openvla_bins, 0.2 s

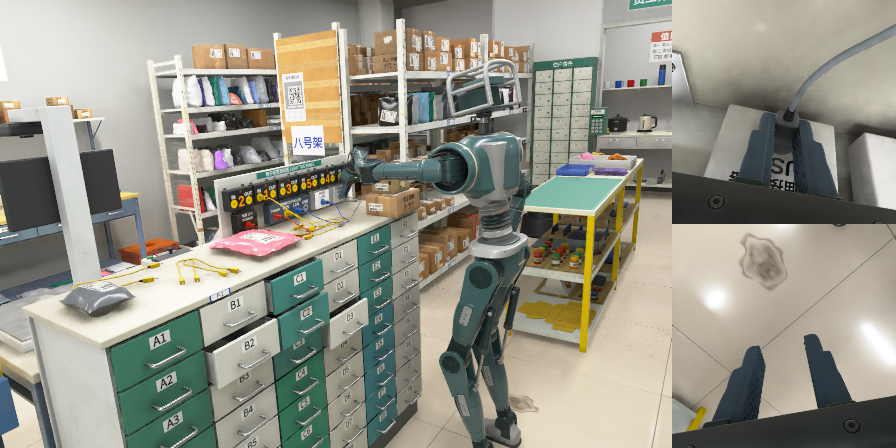R 789 329 2351, 7 97 24, -91 16 -38, 34. L 34 -132 2264, -33 81 48, -59 23 -78, 16. Base. Camera 1515, -6 -97 -24

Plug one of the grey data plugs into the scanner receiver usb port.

128 128 128 128 128 128 78 125 128 130 128 129 128 67 128 128 128
